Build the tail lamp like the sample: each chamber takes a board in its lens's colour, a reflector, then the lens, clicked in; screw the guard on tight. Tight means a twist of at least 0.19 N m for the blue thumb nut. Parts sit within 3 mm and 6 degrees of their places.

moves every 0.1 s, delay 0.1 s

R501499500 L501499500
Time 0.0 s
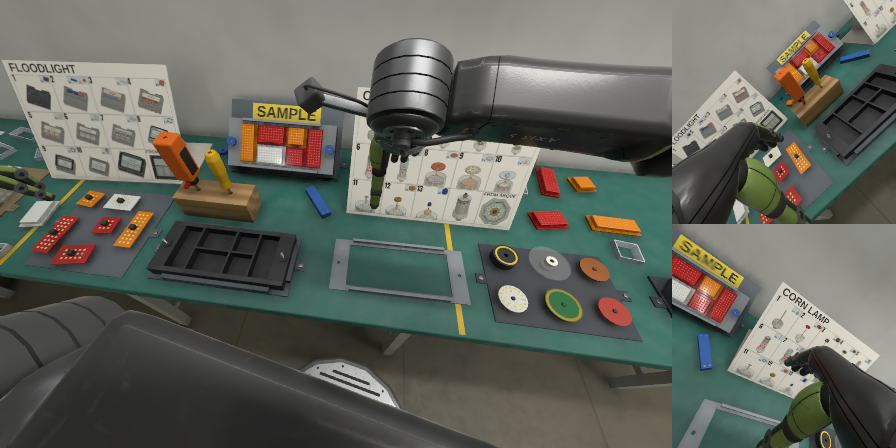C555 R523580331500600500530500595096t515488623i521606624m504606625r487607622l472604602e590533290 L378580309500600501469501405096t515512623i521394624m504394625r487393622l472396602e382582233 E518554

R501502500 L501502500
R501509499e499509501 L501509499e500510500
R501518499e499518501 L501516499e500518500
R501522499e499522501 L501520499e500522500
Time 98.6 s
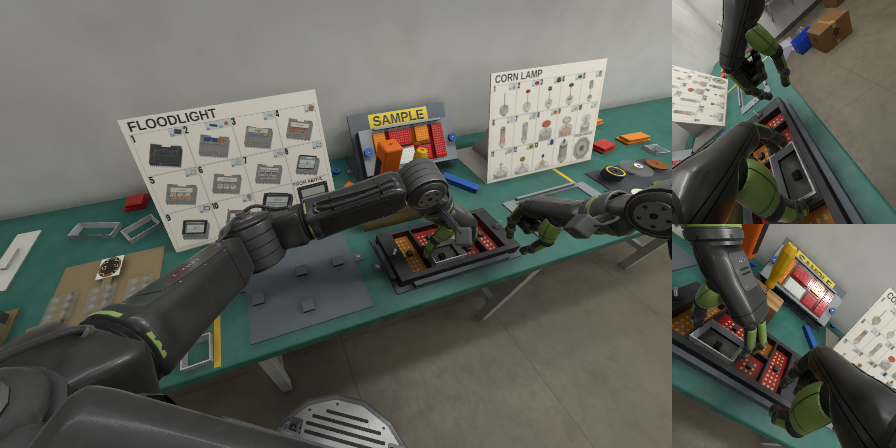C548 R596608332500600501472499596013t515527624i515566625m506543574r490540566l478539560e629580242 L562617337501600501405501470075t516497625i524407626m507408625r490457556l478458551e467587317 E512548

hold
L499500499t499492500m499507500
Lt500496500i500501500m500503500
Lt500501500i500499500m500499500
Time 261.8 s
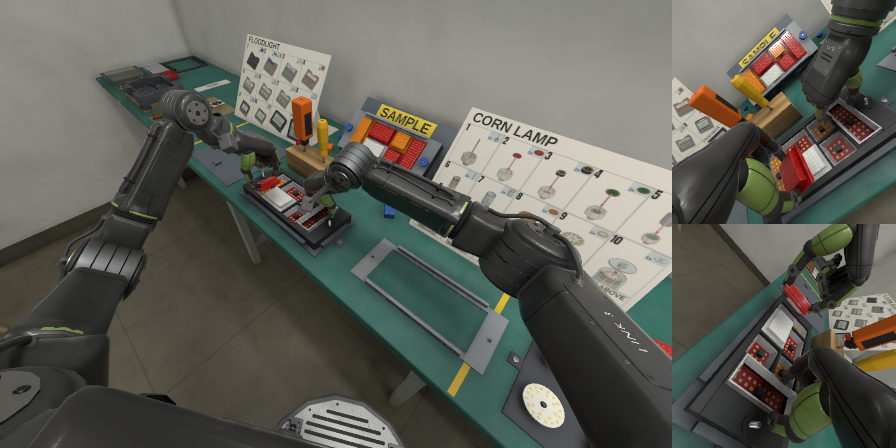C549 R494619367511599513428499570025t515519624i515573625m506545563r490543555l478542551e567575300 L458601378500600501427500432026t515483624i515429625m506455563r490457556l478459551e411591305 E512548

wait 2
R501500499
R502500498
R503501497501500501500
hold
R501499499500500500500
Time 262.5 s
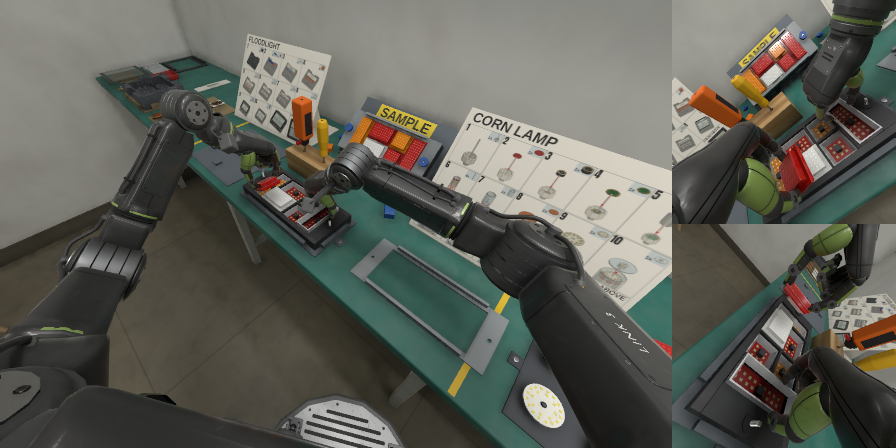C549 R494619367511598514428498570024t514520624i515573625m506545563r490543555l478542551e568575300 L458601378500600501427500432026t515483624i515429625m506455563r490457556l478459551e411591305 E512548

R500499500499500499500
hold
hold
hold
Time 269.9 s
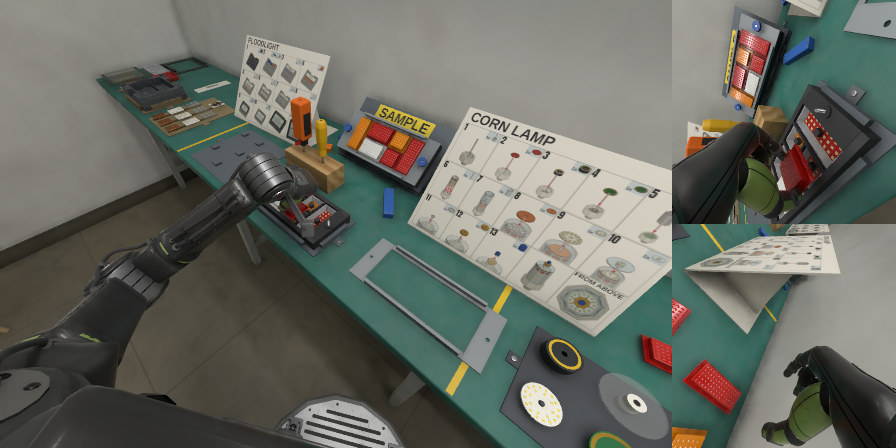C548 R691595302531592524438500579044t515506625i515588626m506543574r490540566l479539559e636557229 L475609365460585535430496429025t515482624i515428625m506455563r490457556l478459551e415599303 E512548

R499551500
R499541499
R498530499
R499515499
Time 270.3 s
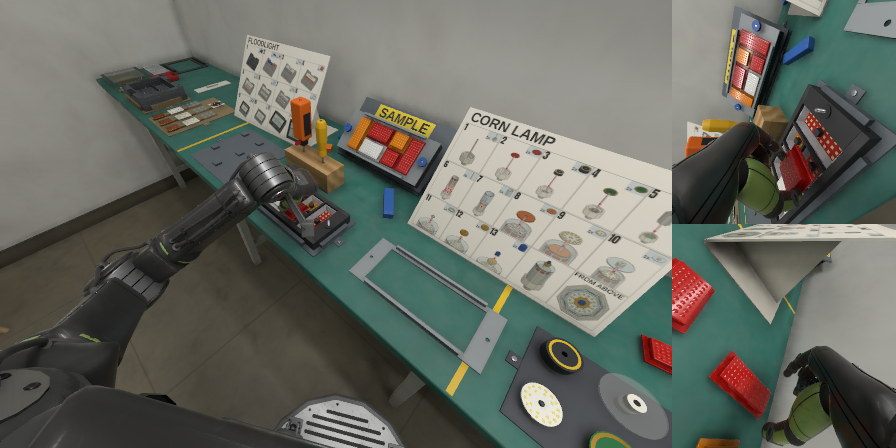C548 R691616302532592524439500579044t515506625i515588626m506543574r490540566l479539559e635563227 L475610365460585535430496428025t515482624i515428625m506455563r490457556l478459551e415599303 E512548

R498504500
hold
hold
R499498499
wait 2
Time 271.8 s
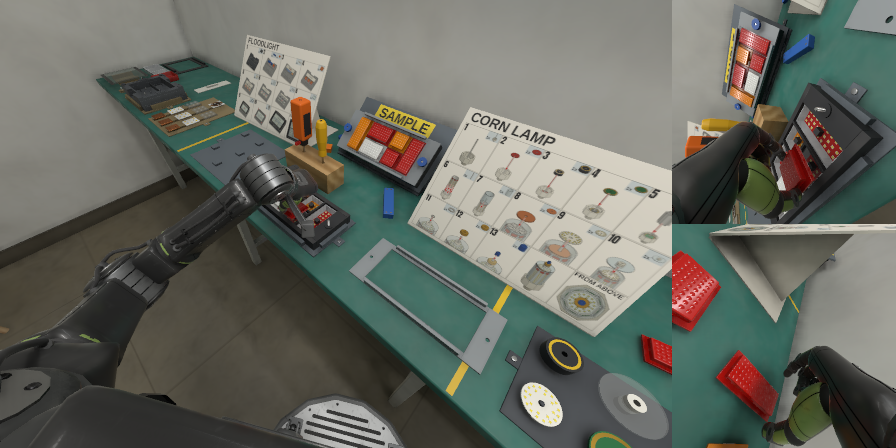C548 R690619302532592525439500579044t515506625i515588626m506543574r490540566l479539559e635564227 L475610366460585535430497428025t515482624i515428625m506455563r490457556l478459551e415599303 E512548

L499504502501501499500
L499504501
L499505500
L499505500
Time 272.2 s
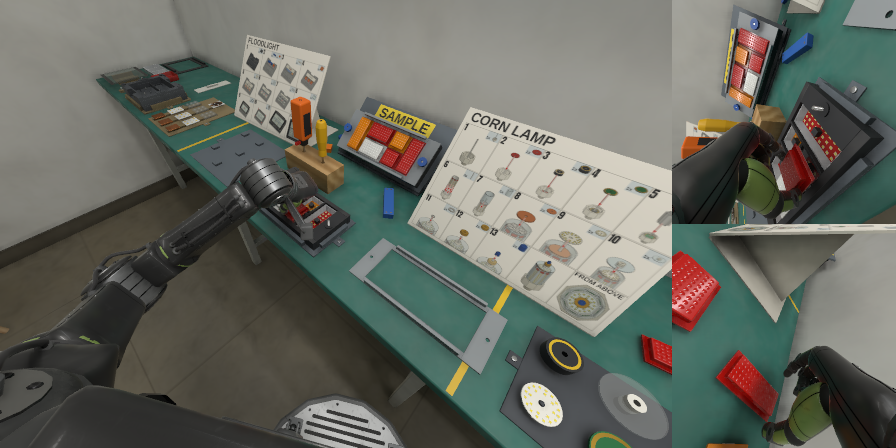C548 R690619302532592525439500579044t515506625i515588626m506543574r490540566l479539559e635564227 L475612367461585536430498429025t515482624i515428625m506455563r490457556l478459551e414600302 E512548

L499504502
L499503503
L499503503
L499503503
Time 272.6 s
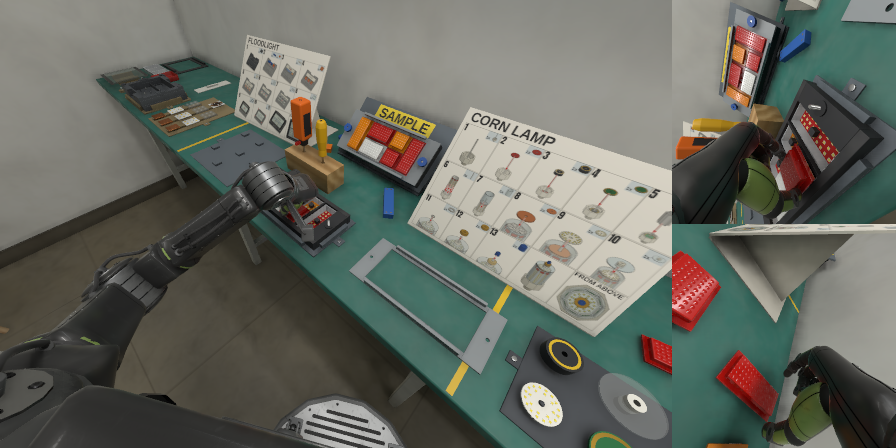C548 R690619302532592525439500579044t515506625i515588626m506543574r490540566l479539559e635564227 L475615368461585536430498429025t515482624i515428625m506455563r490457556l478459551e414601301 E512548

L498503504
L498503503501500499500
L499503499504500499500
L499503496505500500500
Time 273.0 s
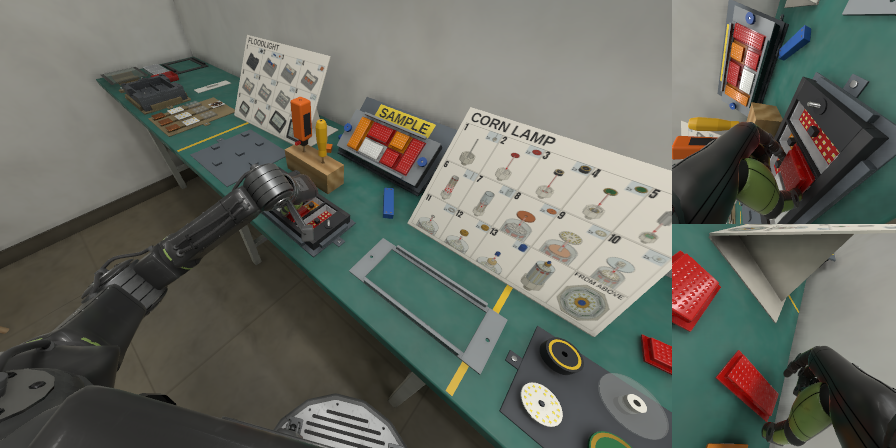C548 R690619302532592525439500579044t515506625i515588626m506543574r490540566l479539559e635564227 L475616370462585537430499429025t516482625i516429625m506455563r490457556l478459551e414601301 E512548

L499505497
L500506498501500500500
L500508498
L499510499
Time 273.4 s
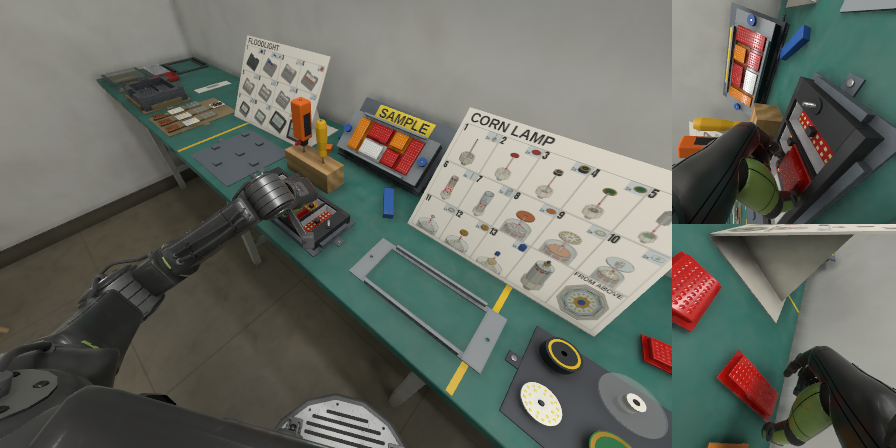C548 R690619302532592525439500579044t515506625i515588626m506543574r490540566l479539559e635564228 L475617370461582541430503429025t514482624i515428625m506455563r490457556l478459551e413602299 E512548

L499512499
L499514499
L499516499
L499517499
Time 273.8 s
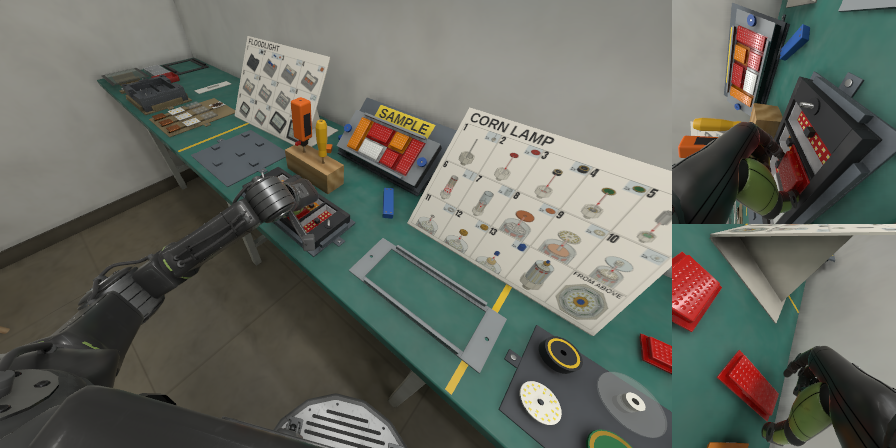C548 R690618303532591525439500579044t515506625i515588626m506543574r490540566l479539559e635564228 L475618370461582542430504429025t512482624i514428625m506455563r490457556l478459551e413603299 E512548

L498519500
L499501501499500500500
L498500501498500500500
L499502501t504482497
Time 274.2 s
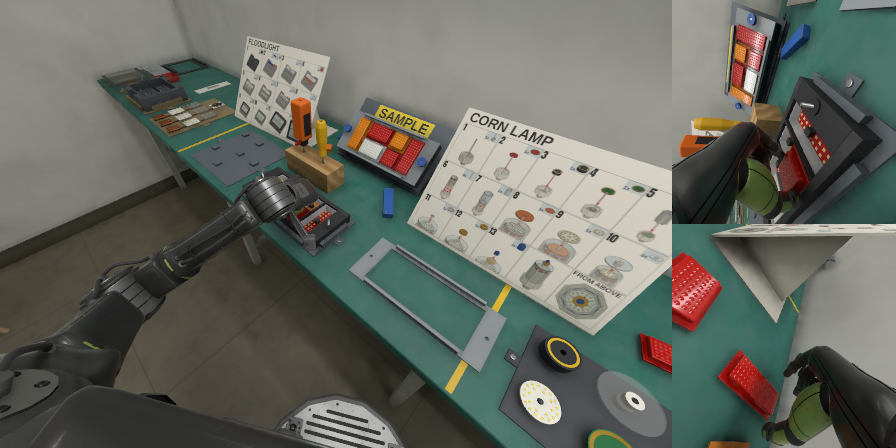C548 R690618302532591525439500579044t515506625i515588626m506543574r490540566l479539559e635564228 L475617370461582542430503428025t513482624i515429625m506455563r490457556l478459551e414603299 E512548

L499503499499501500500
hold
hold
L499500499498500500500t501481496
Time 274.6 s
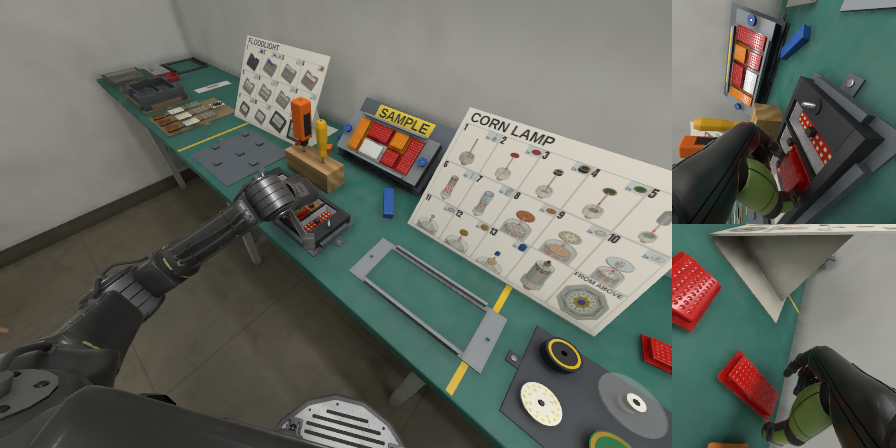C548 R690618302532591525439500579044t515506625i515588626m506543574r490540566l479539559e635564228 L475617370461582542430503429025t514482624i515429625m506455563r490457556l478459551e414603299 E512548

L499498499
L499497499
hold
L499498499500501500500
hold
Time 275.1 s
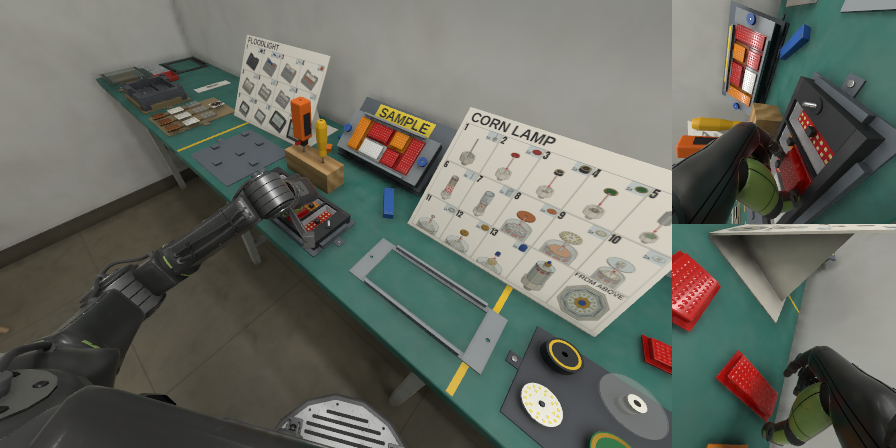C548 R690619302532592525439500579044t515506625i515588626m506543574r490540566l479539559e635564227 L475617369461583540430502429025t514482624i515428626m506455563r490457556l478459551e414602299 E512548

hold
R497503499t500503500i500496500
R495507499
R495509498i500496500
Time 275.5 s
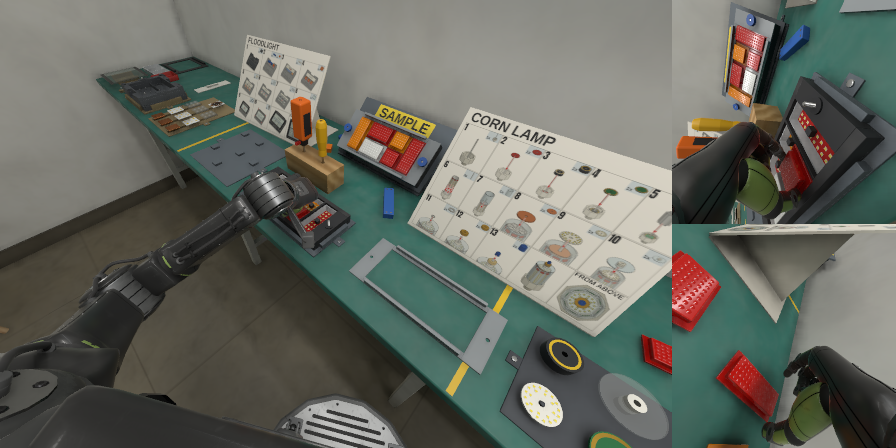C548 R690619302532592525439500579044t515506625i515587626m506543574r490540566l479539559e635564227 L475617369461583540430502429025t514482624i515428626m506455563r490457556l478459551e414602299 E512548

R495509498t500502500i500496500
R496509498t500502500 Lt499481496
R497509498t500502500
R497505498t500502500
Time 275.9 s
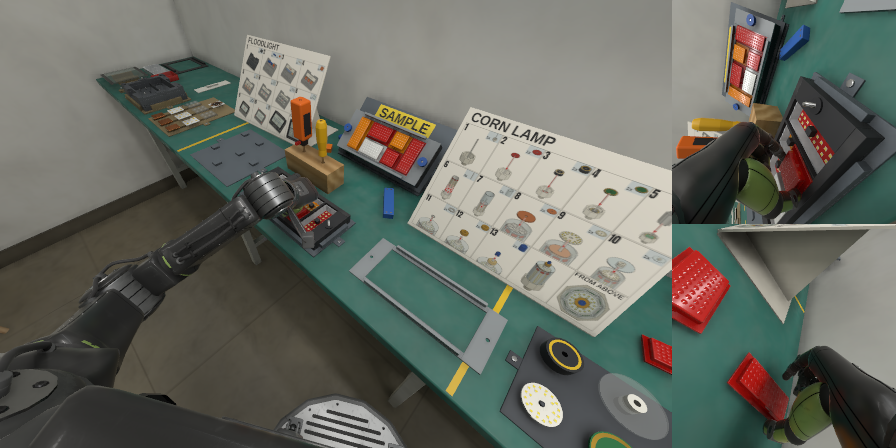C548 R689624302532591525439500579038t515509625i515581626m506543574r490540566l479539559e635565226 L475617369461583540430502429025t514482624i515428626m506455563r490457556l478459551e414602299 E512548

Rt500500499i500498500
Rt501505499i501493499m500500499r500500499
R499499499t500502500i500498500m500501500r499500500
Rt500505500i500495500m500500501 Lt499486498i502514497
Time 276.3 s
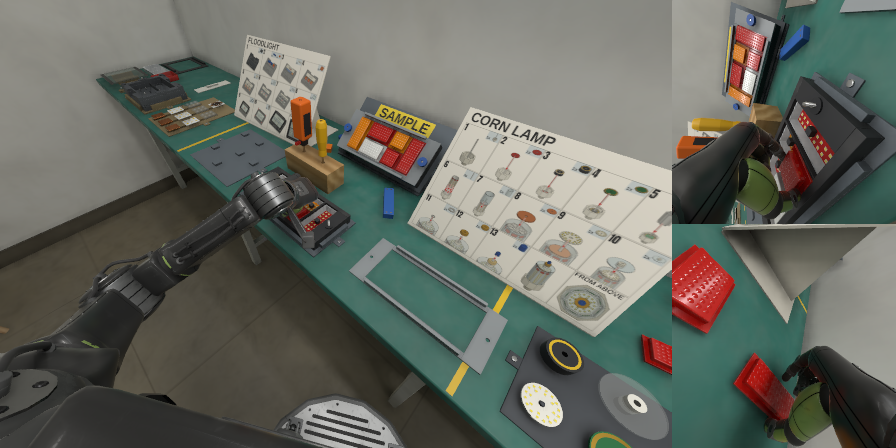C548 R688625301532592525438500579034t515512624i515578625m506543574r490540566l479539559e635565225 L475617369461583540430502429025t514482624i515428626m506455563r490457556l478459551e414602299 E512548

R499499499501501500500t500512500i500490500m500500501r500500501 L499497499t499495499i500505499
L499496499t500501500i500499500
Rt500510500i500495500 L499493499t500503500i500497500
R499498500500500499500t500501500 L499490499t500505500i500495500
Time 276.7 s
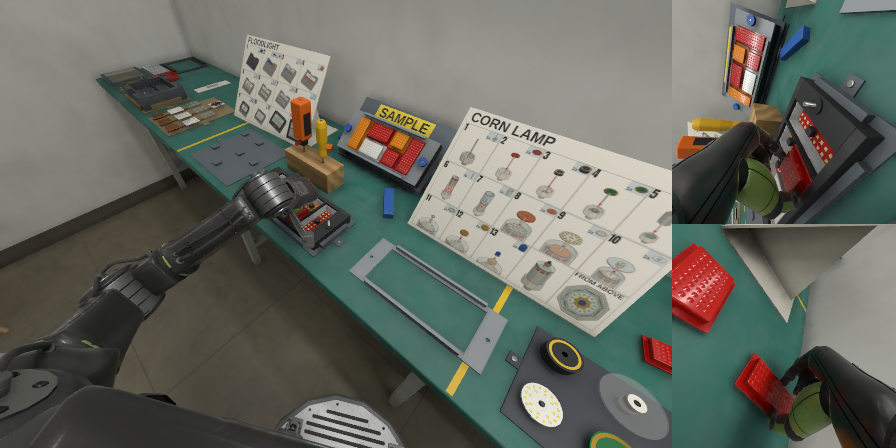C548 R688626301532591525439500579021t515521624i515570625m506543575r490540566l479539559e635565225 L475617369461583540430502429027t514483624i515427626m506455563r490457556l478459551e414602299 E512548

Rt500506499i501490498m500500498r500500498l500500499 L499486499t500507500i500491500m500501505r500502504l500500503
Rt501513497i502483496m500500497r500500497l501500497 L496484500t501503500i500493500m500501506l500501503
Rt501516496i502483495m500500497r500500497 L483487499i500497500m500500506r500502507l501502506
R499496499t501519496i502481495m500500497r500500497l501501497 L468493498m500500506l500501503
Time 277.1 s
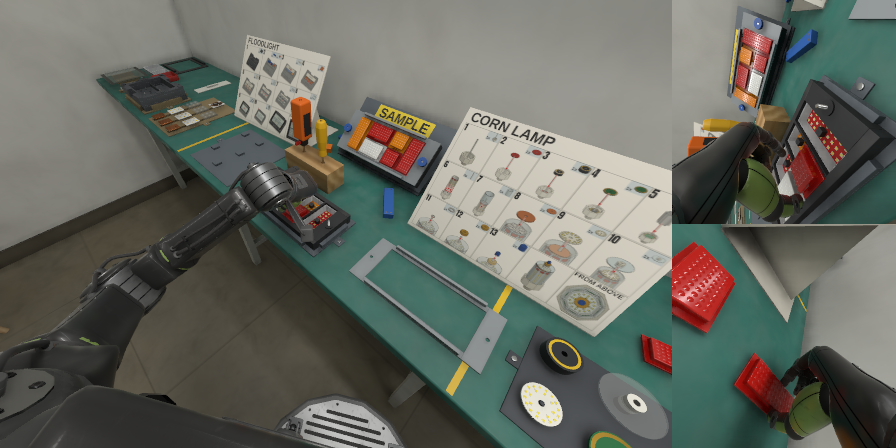C548 R688626302533591525439500579020t515521625i515569625m506543573r490540564l479539558e635565225 L474611369461583540429502429036t514489624i515419626m506456567r490459559l478459553e414600301 E512548

R499487498m500500497r500500497 L456497496m500500505r500500504l500500503
R498474499m500500497r500500497l500500498 L451497496m500500504r500500502l500500502
R498460499m500500497r500500497l500500498 L449497496m500500502r500500502
R499449499 L451497496r500500502
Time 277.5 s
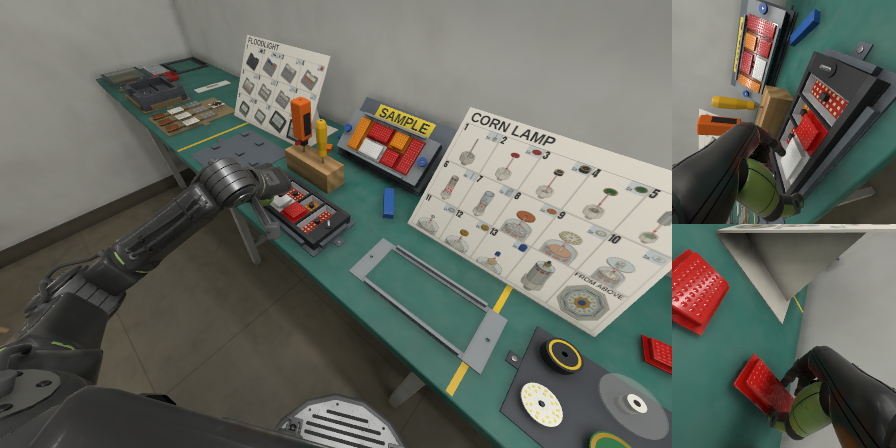C548 R688621301533591525439500579019t515522625i515568626m506544569r490540561l479540555e635563223 L458609368461583541429502429036t515488624i515419626m506456573r490459564l478460557e400595293 E512548

R499444499m500500497r500501497l500501498 L458497497l501500501
R499443499 L468497498
R498443499500499501500m500500497l500501498 L481498499
R494445497m500501498r499501499 Ll500501501
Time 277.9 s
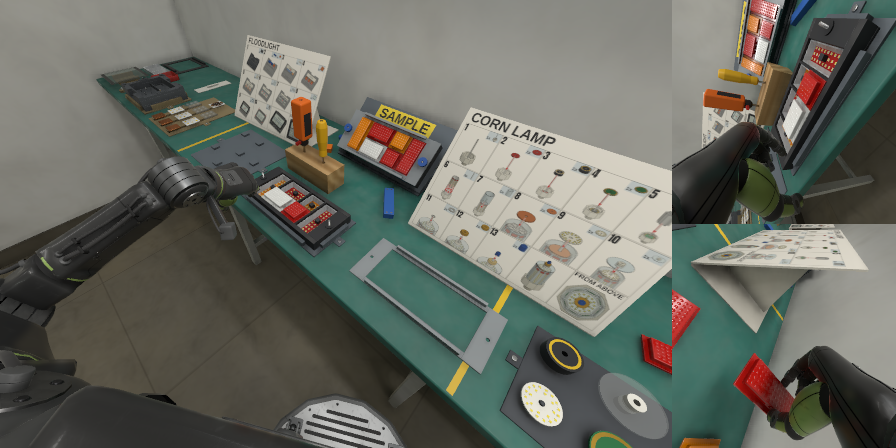C548 R689598302533591525439500580019t515522625i514568626m506544565r490541558l479541552e636558222 L440608367461583541429502429036t515488624i515419626m506456574r490460566l479460559e386586283 E512548

R482453490499499500500
R468464482
R458478475500499499500m500501499r500502499l500501500
R451490472e488478441
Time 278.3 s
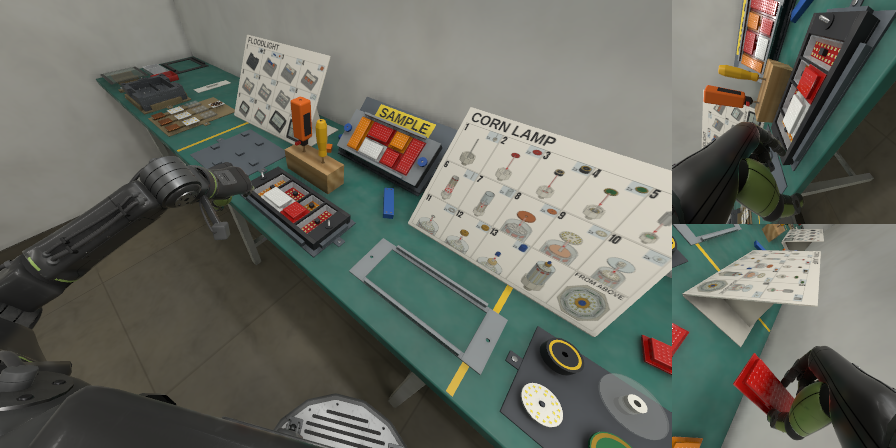C548 R681578297533591525439501579019t515522625i514568626m506545563r490541557l478541551e636554216 L439608367461583540429501429036t515488624i515419626m506456574r490460566l479461560e385585282 E512548

R449498472500499501500e484481447
R448500472
R449501473500499501500
R449500474500498501500
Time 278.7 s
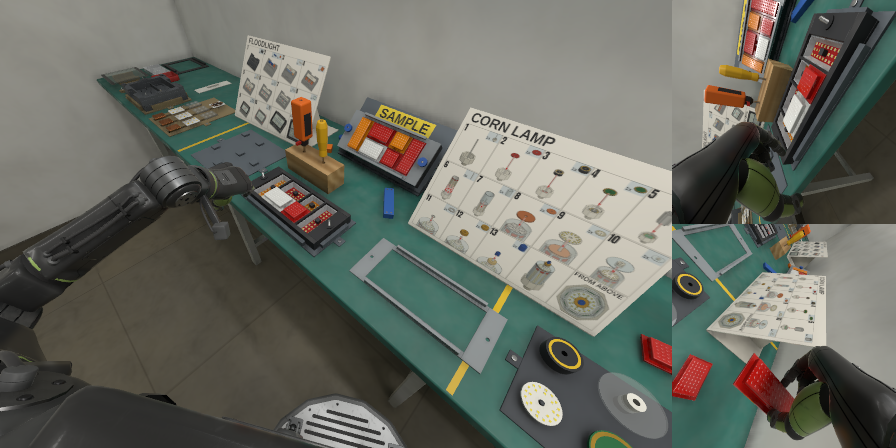C548 R661576286533591525438501578020t515522625i514568626m506545563r490543556l478542551e629545193 L439608367461583541429502429036t515488624i515419626m506456574r490460566l479461560e385586282 E512548

R448499478
R447500484499499501500
R445500497499499501500
R447499511
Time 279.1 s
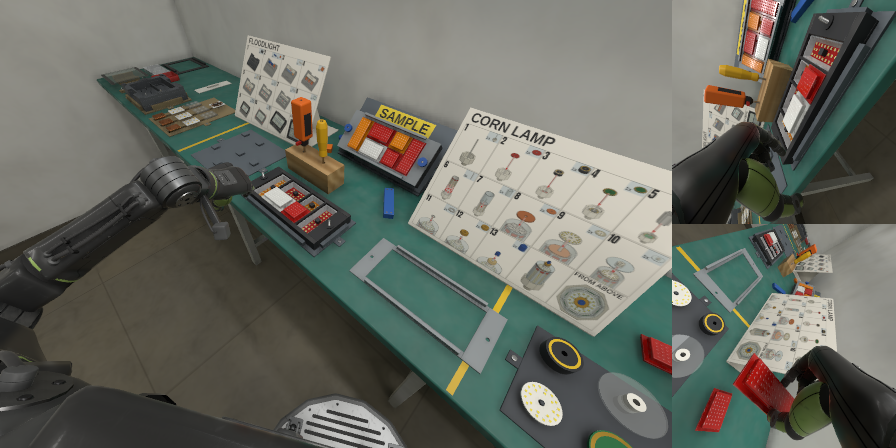C548 R638576276533591525436502577020t515522625i514568626m506545563r490543556l478542551e619541177 L439608367461583541429502429036t515488624i515419626m506456574r490460566l479461560e386586282 E512548

R449500523500499501500
R452500529
R452500531499498501500
R452499531
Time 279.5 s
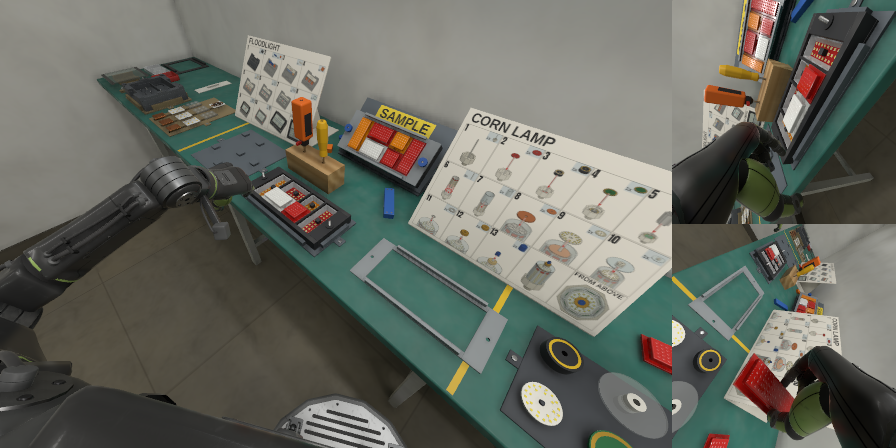C548 R617576284532591525436502577020t515522625i514568626m506545563r490543556l478542551e621538181 L439608367461583541429502429036t515488624i515419626m506456574r490460566l479461560e386586282 E512548

R454499531500499500500 L500500500
R455500530500499500500
R456500528
R458499527e512550586
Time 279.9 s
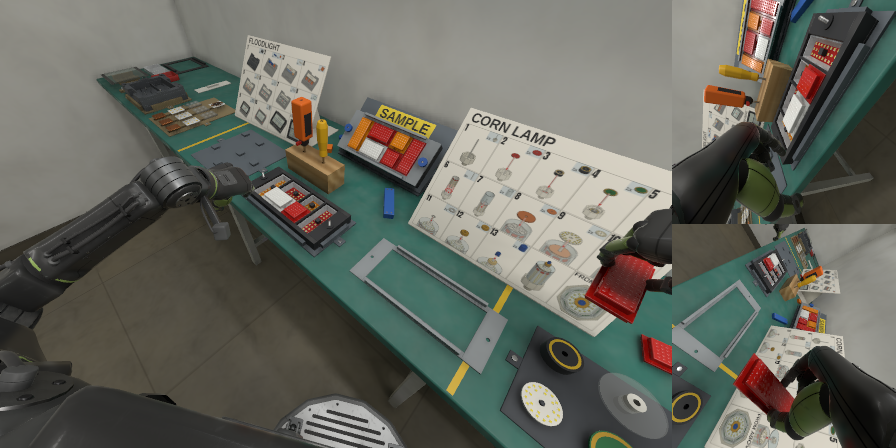C548 R596576297532591525434503575020t515522625i514568626m506545563r490543556l478542551e633546204 L439608367461583541429502429036t515488624i515419626m506456574r490460566l479461560e386586282 E512548

R457499528500499500500
R454498529
R451499529
R451498529500499500500
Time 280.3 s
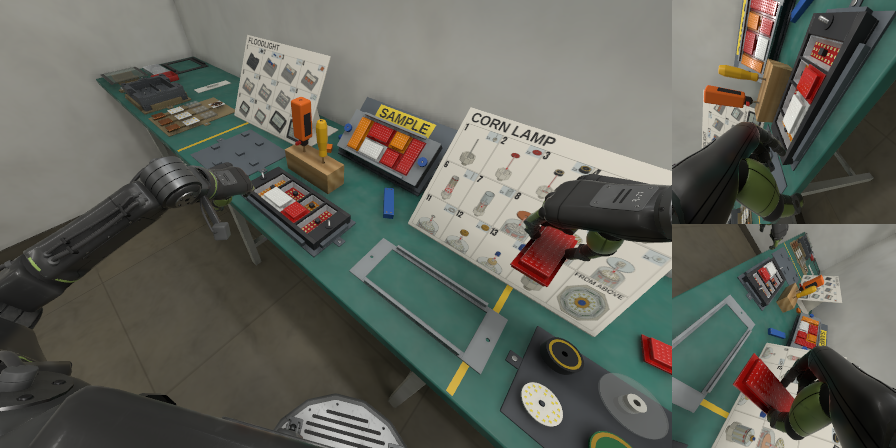C548 R577576309531592525433502575020t515522625i514568626m506545563r490543556l478542551e634564242 L439608367461583541429501429036t515488624i515419626m506456574r490460566l479461560e386586282 E512548

R452499529
R453499529500498499500
R453499529
R453498529
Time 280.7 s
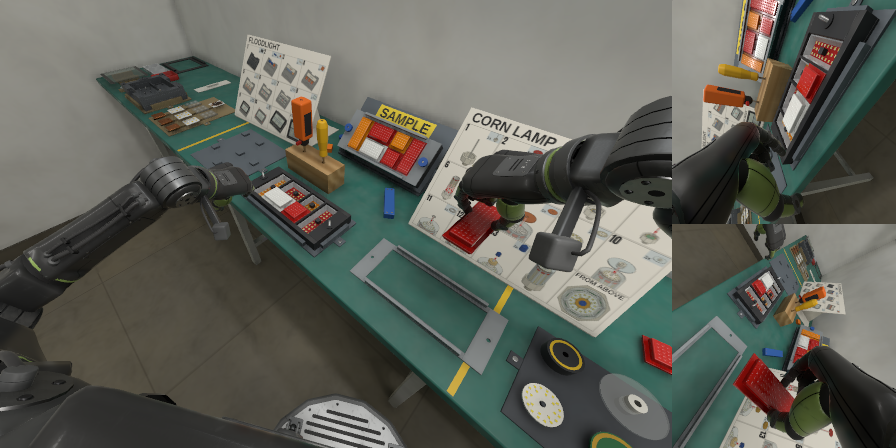C548 R557576322531592525432503574020t515522625i514568626m506545563r490543556l478542551e620566271 L439608367461583540429501429036t515488624i515419626m506456574r490460566l479461560e386586282 E512548

R453499528500499500500
R453499528
R453499529501499501500t500518495
R453499530501498501500
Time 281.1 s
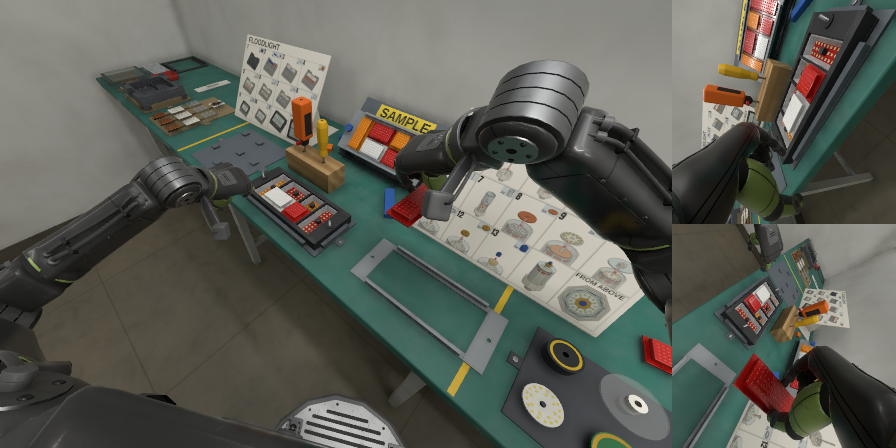C548 R536576335532592525432504573020t515522625i514568626m506545563r490543556l478542551e602564289 L439608366461583540429502429036t515488624i515419626m506456574r490460566l479461560e386585281 E512548

R454498529
R455499529
R454499529500499501500
R454499529500498501500
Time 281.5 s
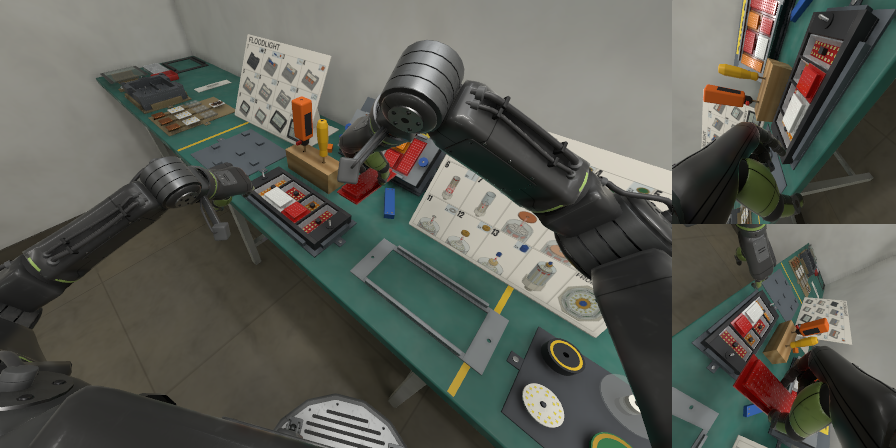C548 R515576348531592525431504572020t514522624i514568626m506545563r490543556l478542551e583561299 L439608366461583540429502429036t515488624i515419626m506456574r490460566l479461560e386585281 E512548

R457506528e458490509
R461518526e465486506
R472532519501499501500e480488503
R485545511e494495501
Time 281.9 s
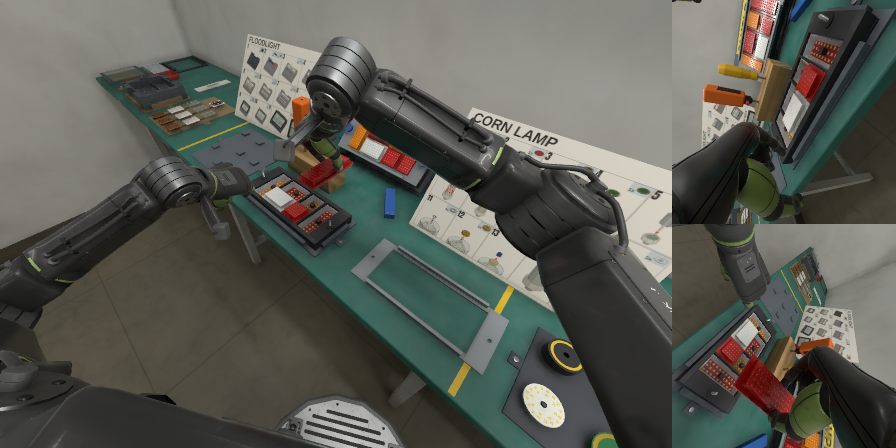C549 R496579361531592525430505571020t514522624i514568626m506545563r490543556l478542551e565556303 L439608366461583540429502429036t515488624i515419626m506456574r490460566l479461560e386585281 E512548

R497552505501499501500e503504500
R502554501e506514499
R502548499500499501500
R501536499
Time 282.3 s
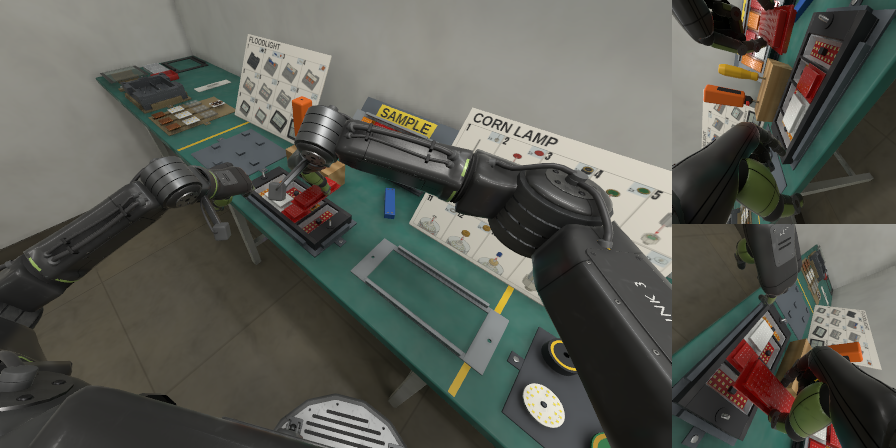C548 R492601364531591526429505570020t514522624i514568626m506545563r490543556l478542551e564557303 L439608366461583540429502429036t515488624i515419626m506456574r490460566l479461560e386586282 E512548

R501522499
R501508499
hold
Rt502518496
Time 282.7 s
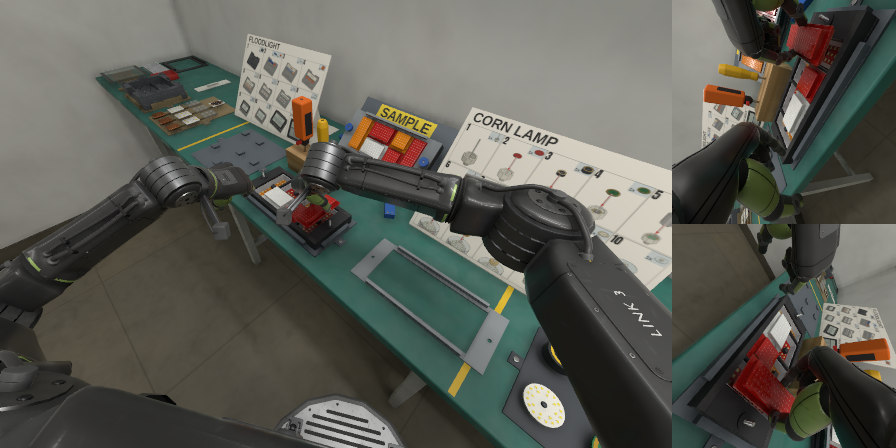C549 R492612364531592526428504570020t514522624i514568626m506545563r490543556l478542551e564563303 L439608366461583541429502429036t515488624i515419626m506456574r490460566l479461560e386585281 E512548

hold
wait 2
R502499498 L502498499
hold
hold
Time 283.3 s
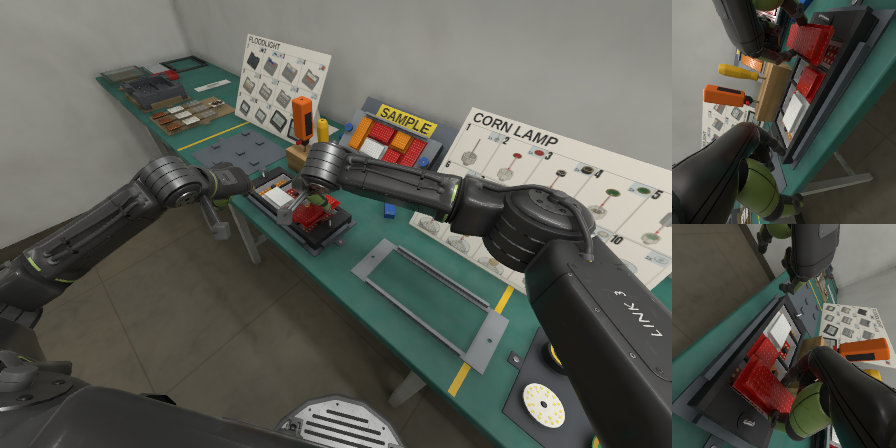C549 R492612364531592526428504570020t514522624i514568626m506545563r490543556l478542551e564563303 L439608366461583540429502429036t515488624i515419626m506456574r490460566l479461560e387586282 E512548

L501499498
hold
R501499499
R501501499500500501500
R501503499499501501500
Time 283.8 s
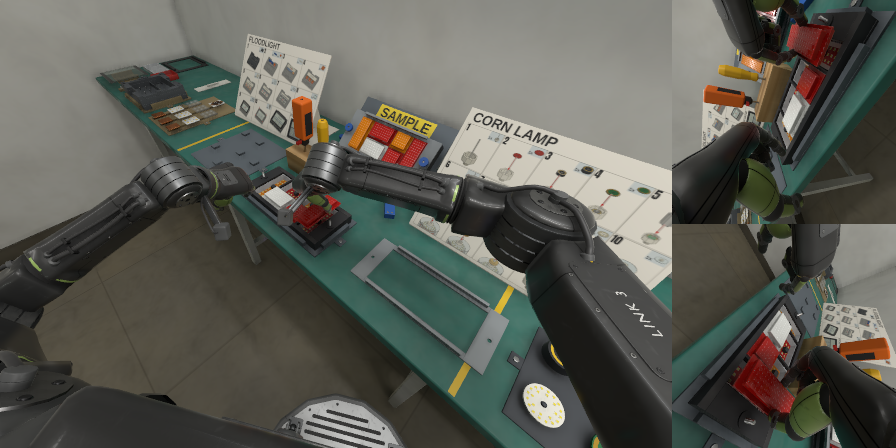C549 R492612364531592526428504570020t514522624i514568626m506545563r490543556l478542551e565563303 L440608366461583540429502429036t515488624i515419626m506456574r490460566l479461560e387586282 E512548

R500504498499501501500
R499505498
R500505498500500501500
R500504500
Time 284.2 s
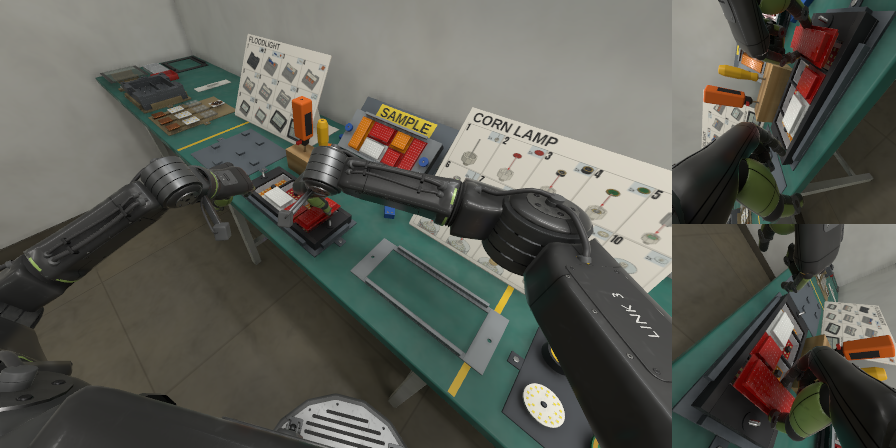C549 R492614363530592525429504570020t514522624i514568626m506545563r490543556l478542551e564564302 L440608366461583540429502429036t515488624i515419626m506456574r490460566l479461560e386586282 E512548

R501503502
R501502502
R501502503
R500503503
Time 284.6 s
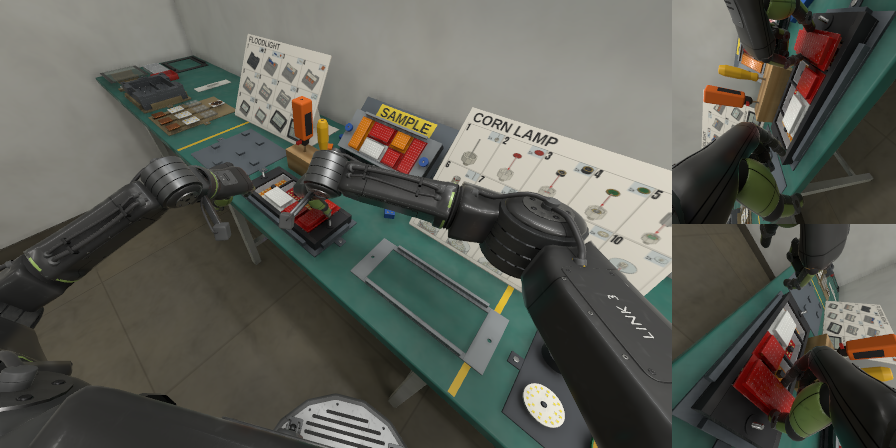C549 R492616364529592524429504570020t514522624i514568626m506545563r490543556l478542551e564565302 L440608366461583540429502429036t515488624i515419626m506456574r490460566l479461560e387586282 E512548

R500503502t503518496
R501503500502500501500
R502503497504500502500
R502504497504500502500
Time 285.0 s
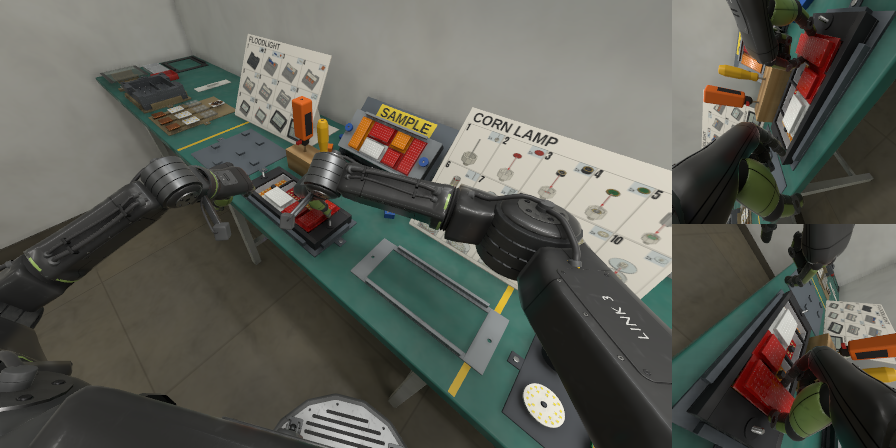C549 R492618366529592525429503570020t514522624i515568626m506545563r490543556l478542551e564567302 L440608366461583540429502429036t515488624i515419626m506456574r490460566l479461560e387586282 E512548

R501505498
R501506498
R501508499
R501510499
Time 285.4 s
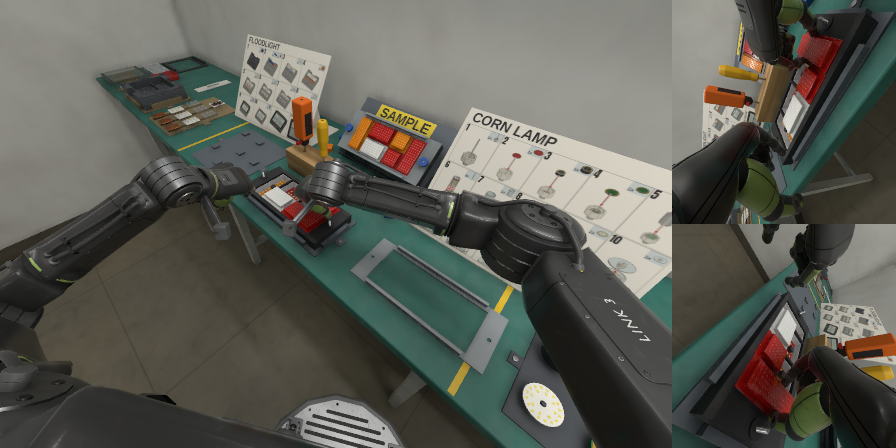C548 R492619366527592529429498570020t514522624i515568626m506545563r490543556l478542551e565568302 L440608366461583541429502429036t515488624i515419626m506456574r490460566l479461560e386586282 E512548

R502512499
R502515499
R502516499
R501500501500500500500
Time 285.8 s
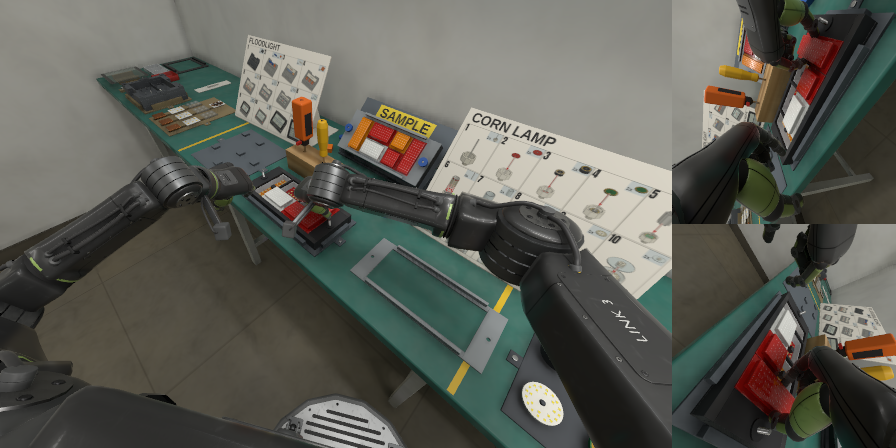C548 R491619366527592530429498570020t513521624i515568626m506545563r490543556l478542551e565569303 L440608367461583541429502429036t515488624i515419626m506456574r490460566l479461560e386586283 E512548

R501500500499500500500
R501501500
hold
Rt502520496i503484495
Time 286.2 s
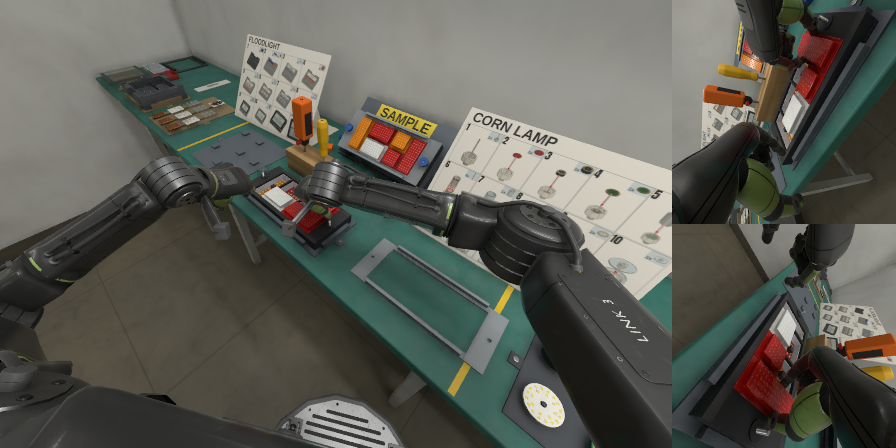C548 R491619366527592530429498570021t514520624i515567625m506545563r490543556l478542551e565568302 L439608366461583540429502429036t515488624i515419626m506456574r490460566l479461560e386586282 E512548

hold
R501501498499500500500
R501499498498500500500
R501497498
